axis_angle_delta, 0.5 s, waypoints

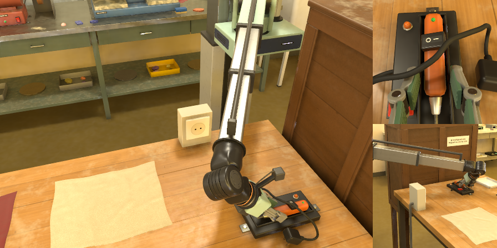R 880 -329 47, 1 72 -70, 100 -1 0, 37. Camera 1330 -720 750, -76 24 -60, 30 95 -1

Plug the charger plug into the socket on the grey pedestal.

position: 1.0 -2.5 2.6; rotation: -0.81 0.02 -0.58 2.6; gripper: 4.3
